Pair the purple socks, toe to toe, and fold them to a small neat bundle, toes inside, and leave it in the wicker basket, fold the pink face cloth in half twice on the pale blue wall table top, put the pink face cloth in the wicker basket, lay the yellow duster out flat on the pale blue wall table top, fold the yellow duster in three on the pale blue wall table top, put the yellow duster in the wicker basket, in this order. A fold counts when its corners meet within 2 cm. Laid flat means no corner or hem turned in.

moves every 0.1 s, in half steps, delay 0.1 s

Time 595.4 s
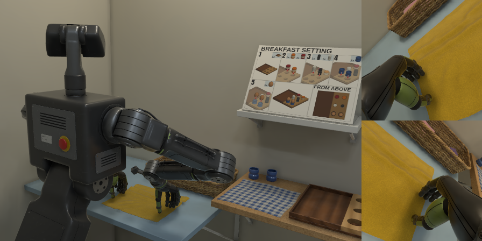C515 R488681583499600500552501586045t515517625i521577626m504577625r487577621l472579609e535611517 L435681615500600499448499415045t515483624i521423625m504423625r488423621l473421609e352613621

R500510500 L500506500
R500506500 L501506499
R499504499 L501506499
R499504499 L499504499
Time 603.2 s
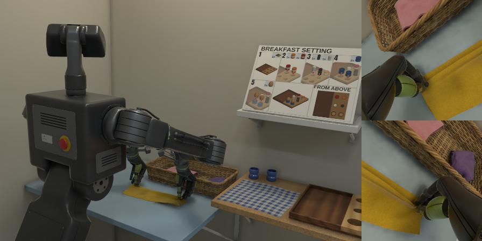C515 R505682612484595474549531581000t512539625i522549625m501550626r487547622l472549609e529604537 L453680643484595474450469419000t511452622i521455624m504448627r487453622l473451609e372608628

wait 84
R500496500t506532484i497483492m503492495r500503500l500503501 L500496500t507475486i498513493m501510494r500498500l499498500
R501494501t504510495i499503500m502504499r499511501l498512502 L501494501t505494496i500499499m500499497r500492500l498492501
R503490503t503484500i500523502m500521501r498527501l499524501 L503490503t504517502i501485502m500489499r499483501l498481501
R503486503t503475500i500529501m501526500r500531501l500524499 L503486503t504524503i500480502m500485499r500479501l500482500
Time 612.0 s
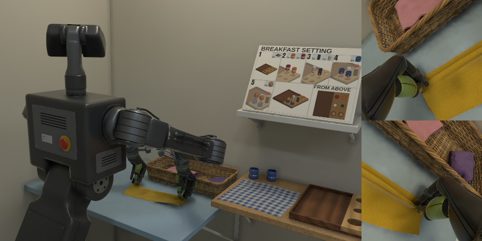C515 R505681613484595474550531581001t514540623i522556626m503557626r486559623l470561611e529604537 L453680643484595474451469419000t511453621i521451624m503443626r487445622l471443610e373608628

R503470503t501472501i499523499m502522500r501520499 L503470503t504523503i501483502r500486500l501489499
R501454501503496500500t500486500i499511498l502509499 L500456500503502500500i499488500m501493500r501493499l501493499e499476510
R500454492507486498500m501503500l501506499 L491458492508504497500l501496500
R499468480514476497500e527480470 L482470484514504491500
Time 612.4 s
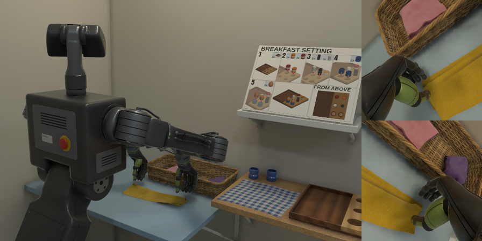C515 R506673613486596475546528584049t515515624i521579625m504579626r487579622l472579610e532600535 L453672644485596477449472419029t515475624i521432625m504431626r488430622l472429609e371604629

R499480475518470495500 L478486477516506488500
R497490473520468496500 L476496476519506488500
R496496472520468496500i500499500 L476500476519506488500
R497496473520468496500 L476502476519508488500
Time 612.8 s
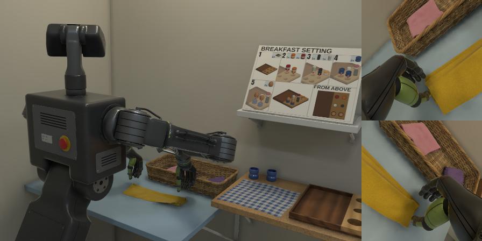C515 R505671609493599486528516595049t515515624i521579625m504579626r487579622l472581609e536599528 L449671640493599489444487418030t515476624i521431625m504431626r488430621l473428610e363604628

R499494475518468495500 L476502476519508488500
R497496473518468495500 L476500478519506488500
R497496476517472496500 L479500481518506489500
R499496480514478497500 L484500482514504491500
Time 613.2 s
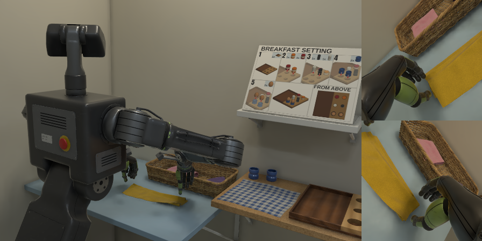C515 R505670603500600500502500600049t515515624i521578625m504578626r487579622l472581609e541599515 L444671636504600505439507421030t515476624i521431625m504431626r488430621l473428610e351606624

R499498489508488500500 L491500489507502495500
hold
R501500499500500500500
hold
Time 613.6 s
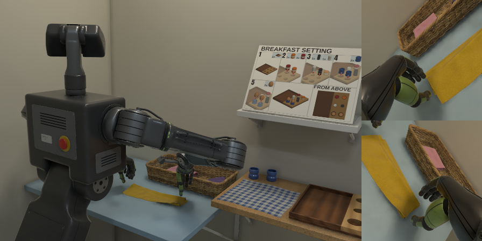C515 R505670602500600504496496600049t515515624i521578625m504578626r487579622l472581609e542599513 L443671635506599508439510422030t515476624i521431625m504431626r488430621l473428610e350607623

L501498496t500505500i500494500m500495500r500495500l500495500
L507506490501494499500t500510500i500490500m500490500r500490500l500490500
R499496499 L513516485503488497500i500491500
L516526485501488499500
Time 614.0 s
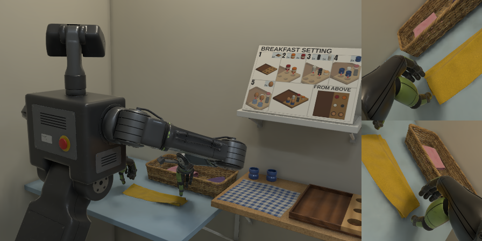C515 R505670602501600504496496600049t515515624i521578625m504578626r487579622l472581609e542599513 L444673634506599509441511420043t515482624i521424625m504424626r488423622l472421610e351608623

L514530488501492499500
L507528493501494499500e518516498
L500522497
L499510499
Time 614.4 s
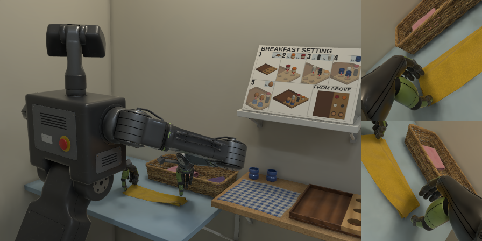C515 R505670602500600504496496600049t515515624i521578625m504578626r487579622l472581609e542599513 L447679632507599510446512417049t515485624i521421625m504421626r488420621l473418610e355614622

hold
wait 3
L499498501
hold
hold
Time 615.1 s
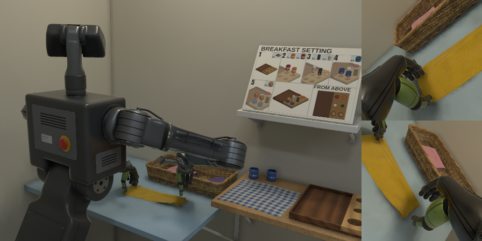C515 R505670602500600504496496600049t515515624i521578625m504578626r487579622l472581609e542599513 L446680632507599510446512417049t515485624i521421625m504421626r488420621l473418610e356614621

hold
L500500497
L498504496
L498506496501502501500
L498506496
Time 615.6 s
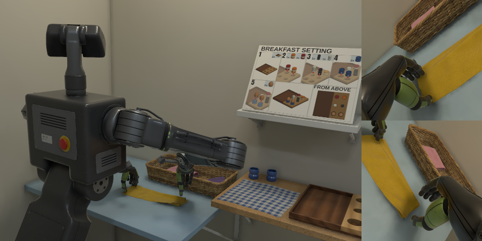C515 R505670602500600504496496600049t515515624i521578625m504578626r487579622l472581609e542599513 L446681632507599510446513417049t515485624i521421625m504421626r488420621l473418610e356614621

L500504497
L499502499
L499502499
L499502499
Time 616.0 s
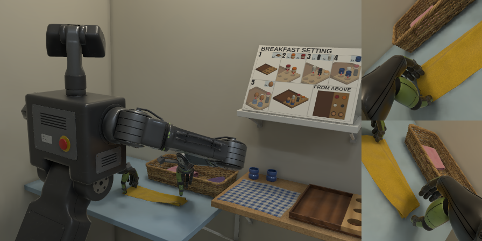C515 R505670602500600504496496600049t515515624i521578625m504578626r487579622l472581609e542599513 L446682632507599511446513417049t515485624i521421625m504421626r488420621l473418610e356615621

hold
L501500499
L501502499
L499502499
